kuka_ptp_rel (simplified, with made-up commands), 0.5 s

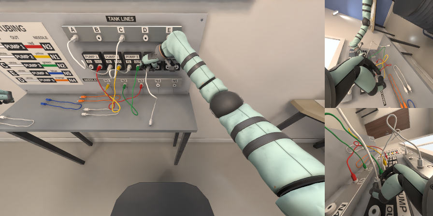R joints 82 11 -23 52 91 -79 -42, 646 79 1075, 46 19 -87, -8 98 18, 1, tips 20 29 89, 16 49 91, 5 38 53. L joints 1 74 52 113 151 -119 -20, 341 443 1150, 45 12 -88, -25 97 0, 0, tips 15 -30 90, 16 -48 92, 6 -37 63. Torso joints 250. Base. Head 0 43. Camera 131 3 1372, 65 0 -76, 0 -100 0

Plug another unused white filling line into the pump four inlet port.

R: PTP_REL {A1 -0.31, A2 0.08, A3 0.85, A4 -0.11, A5 2.64, A6 -1.98, A7 -3.20}
R: GRIP(0.0)
R: SET_thumb({thumb_x 0.8, thumb_y 0.9, thumb_z -1.1})
R: SET_index({index_x 0.3, index_y -0.9, index_z -1.0})
L: PTP_REL {A1 -0.12, A2 -0.03, A3 0.20, A4 0.09, A5 0.09, A6 -0.06, A7 0.07}
